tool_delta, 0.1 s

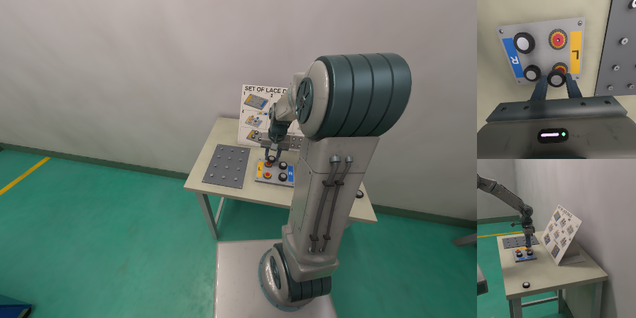R 149 522 480, 1 100 0, -98 1 19, 35. Base. Camera 582, 0 74 67, 100 0 0

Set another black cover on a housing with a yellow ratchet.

R503508509500500500494 B500500500
